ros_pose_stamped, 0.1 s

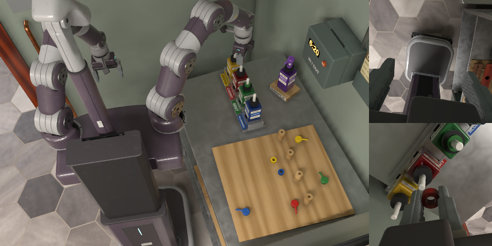R 367 -519 248, 0 0 -100, -85 53 0, 23. L 413 47 216, 0 0 -100, 0 -100 0, 94. Base. Camera -725 -234 1511, 55 -1 -84, -13 -99 -8
right_pose: {position: {x: 0.3673, y: -0.5195, z: 0.2484}, orientation: {x: 0.485, y: -0.875, z: -0.001, w: 0.000}}
right_gripper: {position: 0.0228}
left_pose: {position: {x: 0.4134, y: 0.0471, z: 0.2164}, orientation: {x: -1.000, y: 0.000, z: 0.002, w: 0.001}}
left_gripper: {position: 0.0940}
base: {forward: 0.0000, left: 0.0000, turn_left: 0.000}

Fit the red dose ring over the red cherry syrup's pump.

right_pose: {position: {x: 0.3658, y: -0.5197, z: 0.2489}, orientation: {x: 0.485, y: -0.875, z: 0.000, w: 0.000}}
right_gripper: {position: 0.0206}
left_pose: {position: {x: 0.4120, y: 0.0470, z: 0.2170}, orientation: {x: -1.000, y: 0.000, z: 0.001, w: 0.001}}
base: {forward: 0.0316, left: 0.0084, turn_left: -0.034}
